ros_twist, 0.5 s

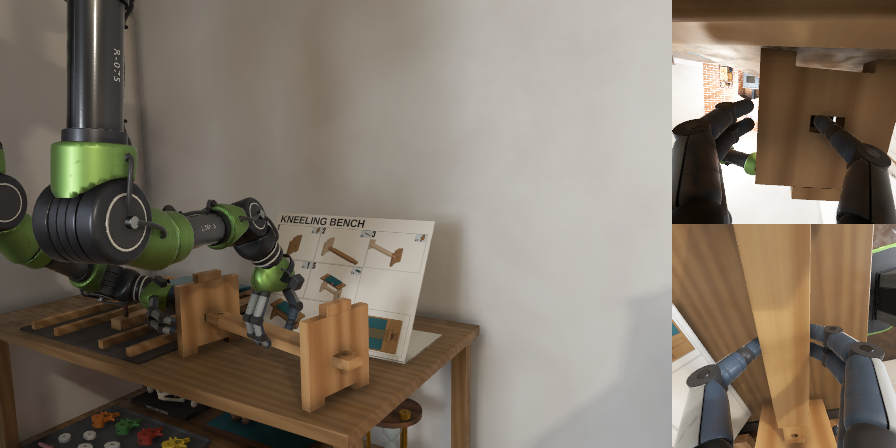R 425 -173 817, 0 0 -100, -98 18 0, 43, tips 0 -29 144, 12 31 146, -12 31 146. L 420 63 811, -17 -94 -29, 98 -18 1, 66, tips 0 43 146, 12 -41 146, -12 -41 147. Base. Camera -382 -838 1169, 83 54 -14, 54 -84 -2

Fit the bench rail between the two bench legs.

right_twist: {linear: {x: 0.000, y: 0.000, z: 0.000}, angular: {x: 0.00, y: 0.00, z: 0.00}}
right_gripper: {position: 0.028}
right_thumb: {thumb_x: 0.000, thumb_y: 0.000, thumb_z: 0.000}
right_index: {index_x: 0.000, index_y: 0.000, index_z: 0.000}
right_middle: {middle_x: 0.000, middle_y: 0.000, middle_z: 0.000}
left_twist: {linear: {x: 0.005, y: 0.025, z: 0.008}, angular: {x: 0.01, y: -0.01, z: -0.02}}
left_gripper: {position: 0.069}
left_thumb: {thumb_x: 0.000, thumb_y: 0.000, thumb_z: 0.000}
left_index: {index_x: 0.000, index_y: 0.000, index_z: 0.000}
left_middle: {middle_x: 0.000, middle_y: 0.000, middle_z: 0.000}
cmd_vel: {linear: {x: 0.000, y: 0.000}, angular: {z: 0.000}}
